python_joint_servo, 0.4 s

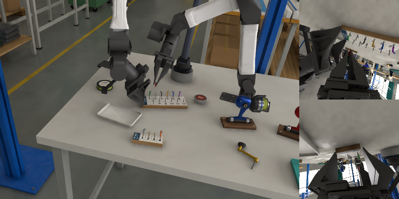R joints 29 15 115 50 45 -88, 290 -70 23, -34 61 -71, -88 -47 2, 75. L joints 76 11 109 46 136 88, 239 -33 79, 74 1 -67, -21 95 -23, 7. Camera 1162 315 613, -79 -31 -53, -41 91 7
right.servo_j([0.512, 0.258, 2.009, 0.870, 0.794, -1.541])
right.gripper.move(0.075)
left.servo_j([1.324, 0.185, 1.901, 0.800, 2.374, 1.534])
left.gripper.move(0.007)

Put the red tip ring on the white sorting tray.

right.servo_j([0.398, 0.174, 2.000, 0.971, 0.794, -1.570])
left.servo_j([1.281, 0.205, 1.845, 0.780, 2.371, 1.474])
left.gripper.move(0.005)
